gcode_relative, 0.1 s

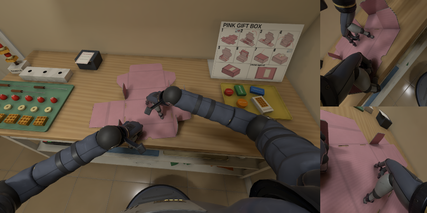R 528 -36 13, 1 0 -100, 86 51 1, 71, tips 12 -13 122, 20 103 125, 6 43 74, -10 80 121, -21 39 60. L 389 57 -6, -4 3 -100, -84 54 5, 5, tips 16 -19 106, 20 -35 72, 6 -44 74, -10 -40 66, -21 -39 60. Base. Head -8 54. Camera 118 -10 601, 58 -8 -81, -14 -99 0

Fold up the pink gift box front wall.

T1 G91 G1 X0.0 Y0.0 Z0.0 A0.0 B0.0 C0.0 S56.4
T2 G91 G1 X2.1 Y-0.2 Z-0.1 A0.0 B0.0 C0.0 S5.5
